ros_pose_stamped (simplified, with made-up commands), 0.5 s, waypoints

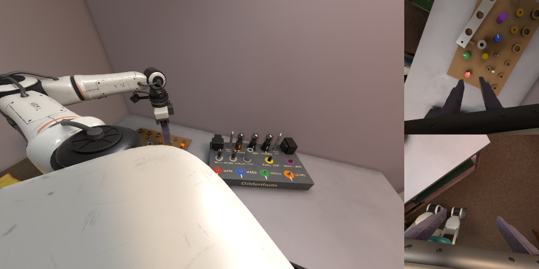R 330 -260 1092, 0 0 -100, 0 -100 0, 128. L 189 558 932, 0 0 -100, 24 97 0, 39. Base. Head 62 40. Camera 110 75 1336, 36 68 -64, 88 -47 0
right_pose: {position: {x: 0.3299, y: -0.2604, z: 1.0924}, orientation: {x: -1.000, y: 0.000, z: 0.000, w: 0.000}}
right_gripper: {position: 0.1280}
left_pose: {position: {x: 0.1892, y: 0.5578, z: 0.9322}, orientation: {x: 0.119, y: 0.993, z: -0.002, w: 0.002}}
left_gripper: {position: 0.0394}
base: {forward: 0.0000, left: 0.0000, turn_left: 0.000}
head: {pan: 1.082, tilt: 0.697}

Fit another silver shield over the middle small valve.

right_pose: {position: {x: 0.3299, y: -0.2603, z: 1.0925}, orientation: {x: -1.000, y: 0.000, z: 0.000, w: 0.000}}
left_pose: {position: {x: 0.1119, y: 0.6205, z: 0.9075}, orientation: {x: 0.111, y: 0.994, z: -0.001, w: 0.000}}
